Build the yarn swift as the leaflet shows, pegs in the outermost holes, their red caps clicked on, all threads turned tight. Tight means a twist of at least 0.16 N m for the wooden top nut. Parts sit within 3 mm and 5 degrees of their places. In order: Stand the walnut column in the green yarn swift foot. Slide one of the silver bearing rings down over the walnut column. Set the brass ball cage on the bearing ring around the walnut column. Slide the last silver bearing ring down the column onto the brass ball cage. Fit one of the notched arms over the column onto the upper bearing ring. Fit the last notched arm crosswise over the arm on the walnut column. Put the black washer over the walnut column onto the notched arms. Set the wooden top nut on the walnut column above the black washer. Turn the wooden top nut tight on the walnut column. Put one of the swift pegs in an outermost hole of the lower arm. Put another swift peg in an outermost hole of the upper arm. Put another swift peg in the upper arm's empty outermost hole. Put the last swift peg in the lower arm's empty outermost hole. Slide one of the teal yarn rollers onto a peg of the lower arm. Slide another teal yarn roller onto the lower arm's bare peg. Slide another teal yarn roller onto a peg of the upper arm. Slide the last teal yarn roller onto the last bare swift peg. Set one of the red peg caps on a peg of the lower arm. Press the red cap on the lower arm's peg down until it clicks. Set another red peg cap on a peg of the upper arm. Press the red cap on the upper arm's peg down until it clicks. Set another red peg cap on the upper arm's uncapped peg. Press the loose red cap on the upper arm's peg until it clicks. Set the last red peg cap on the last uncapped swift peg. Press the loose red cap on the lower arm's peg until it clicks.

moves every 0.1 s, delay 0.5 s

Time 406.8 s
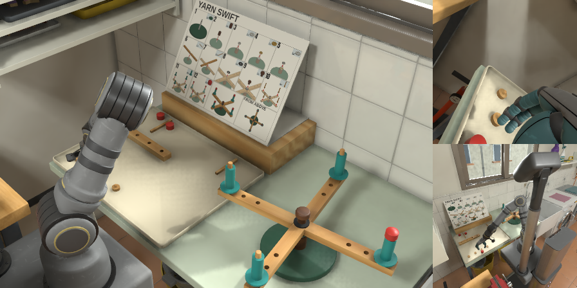C537 R418732529499600500454500589039t512514605i517565606m503565605e460633456

R502515501i500494500m500495500
Rt500505500i500494500m500495500
R502505500t500505500i500494500m500495500
Rt500505500i500494500m500495500
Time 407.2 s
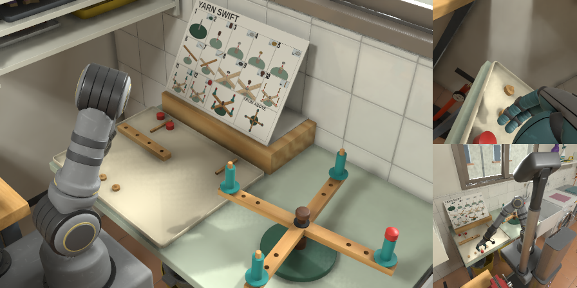C537 R417738529500600499454501589038t512514605i517564606m503565605e447629461

Rt500503500m500495500
Rt500500499i500499500m500495500
Ri500499499m500495500
Rt501507499i500494499m500499500
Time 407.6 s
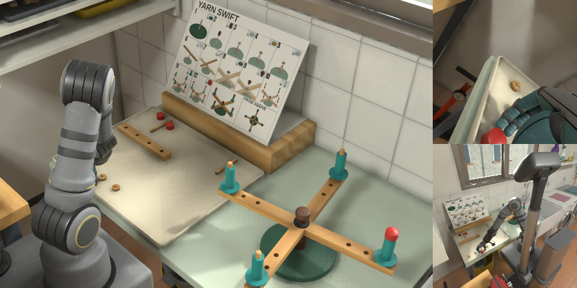C537 R417742529500600500454500589025t512520605i517557606m503558605e443630465

Rt501513498i500491498m500499499
Rt501515497i500491498
Rm500497498
Ri499491497
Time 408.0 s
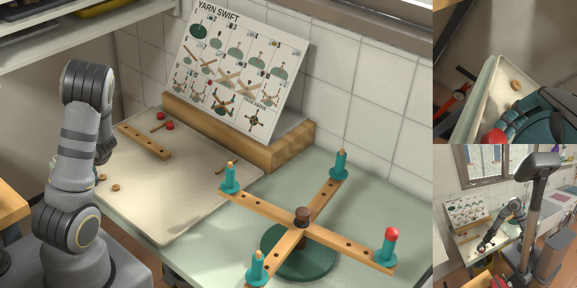C537 R418742530500600500454500589022t512520605i517555606m503554606e443630465

R500495499i499490497
R501490500
R504484502t502514497
R508479505t502514496e520498484
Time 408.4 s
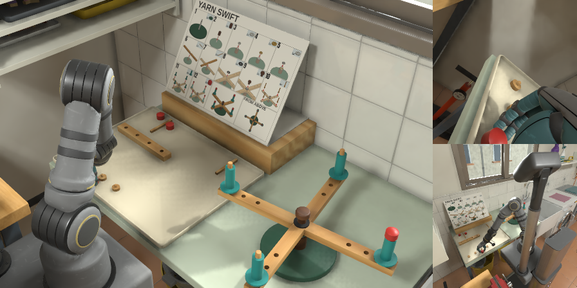C537 R418742529500600500454500589019t512522605i518554606m503554605e443630465

R514475510501501500500e506494483
R525467516501503500500m501496499e485489483
R537460522501507500500t501514496i499489497
R549457524499510500500t501515496
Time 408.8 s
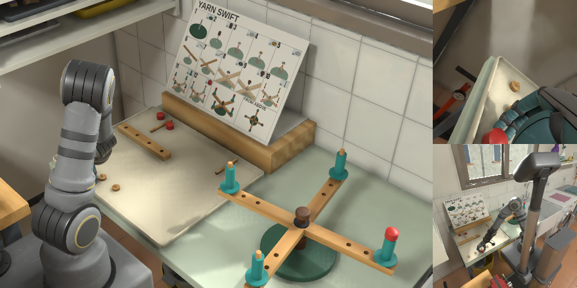C537 R418740529500600500454500589019t512522605i518554606m503554605e444630463

R558458525499512500500
R565461522499513500500i500489496
R568464519500514500500t502516496i500488496m500495498
R571467514500514500500t502516495
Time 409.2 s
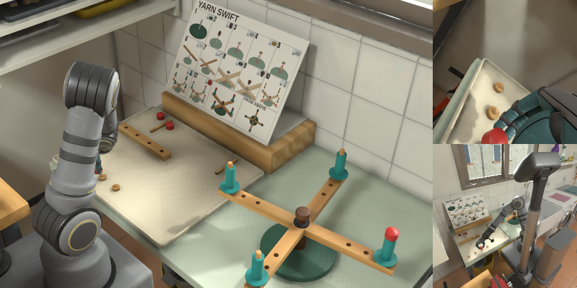C537 R423731534500600501456499590019t512522605i518554606m503554605e443627458

R572469510500514500500
R574471504500514500500t502517495
R574472499500514500500
R574473493500514500500
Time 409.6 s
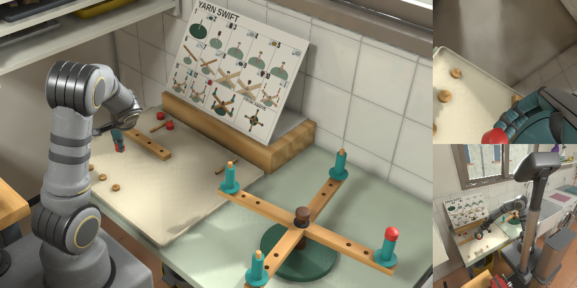C537 R441719541500600500468500595019t512522605i518554606m503554605e440626456

R574474488500514500500
R573475482500514500500
R572476476500514500500
R570477471501514500500
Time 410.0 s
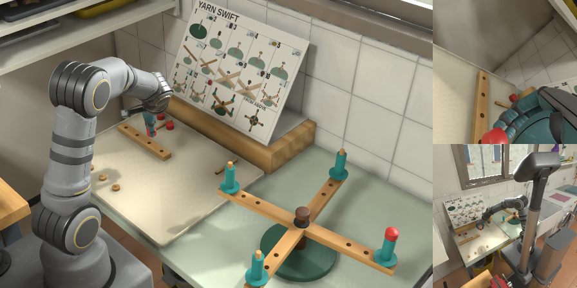C537 R463710544500600500482500598019t512523605i518554606m503554605e443626456

R568478466501513500500
R566479461500513500500
R563480456500513500500e512501489
R559481451500514500500
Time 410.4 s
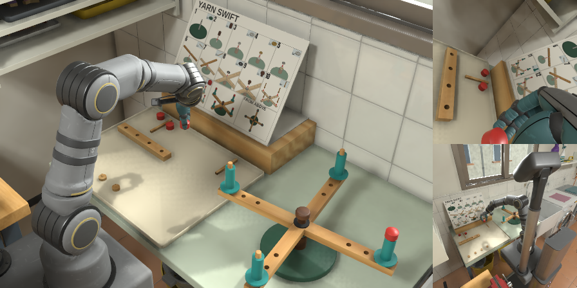C537 R486702539499600500497500600019t512523605i518554606m503554605e446627455

R556481447500514500500
R551482443500514500500
R548482440500514500500
R543483437500514500500
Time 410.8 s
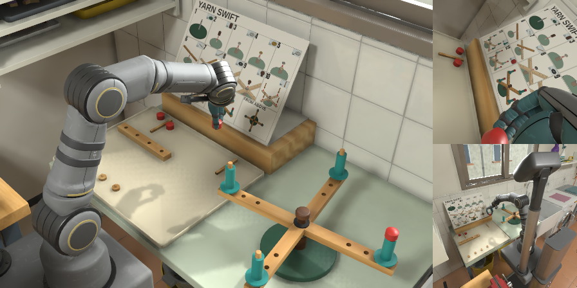C537 R506695529499600501511499599019t512523605i518554606m503554605e450627453

R539484433500514500500
R533486430500514500500
R528487428500514500500
R522488426500514500500
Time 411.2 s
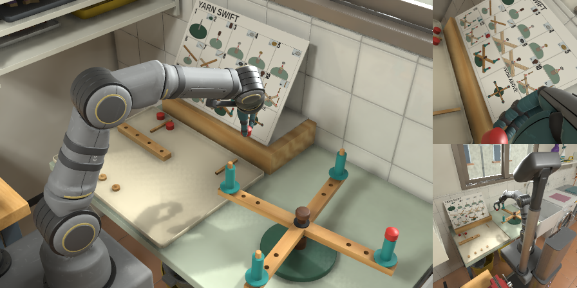C537 R523690512499600501525499597019t512523605i518554606m503554605e452627449

R516489424500513500500
R510491423500513500500
R504492422500513500500
R498494422500514500500
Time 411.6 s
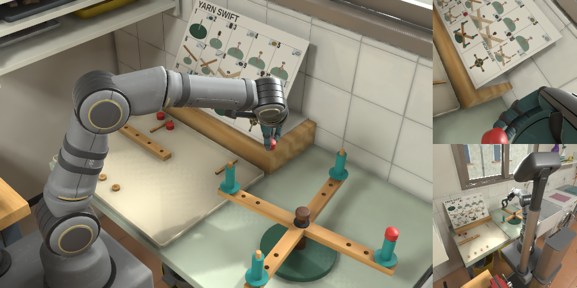C537 R534685491499600502540499592019t512523605i518554606m503554605e452626445

R491497423500514501500
R485502424500514501500
R479508427500513501500t503516495
R476518434499512500500
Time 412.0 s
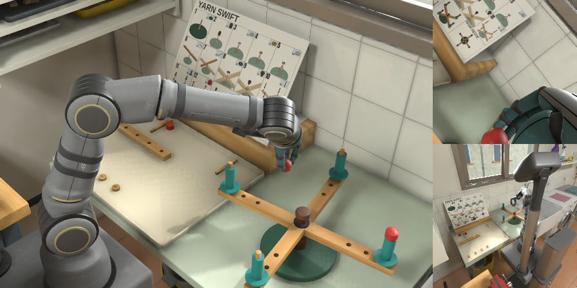C537 R538682468500600502552498585019t512523605i518554606m503554605e450625440

R475527444499510500500
R479531459
R486529473
R492520487
